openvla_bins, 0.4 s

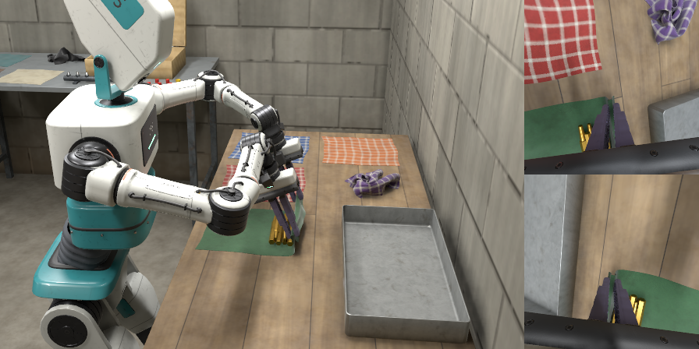R 80 152 1651, 38 86 34, -92 31 24, 10. L 103 63 1847, 38 86 34, 92 -31 -24, 9. Base. Camera 876, 0 -91 -41

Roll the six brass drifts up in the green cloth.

111 128 129 125 139 102 15 110 128 130 125 140 100 14 128 128 128
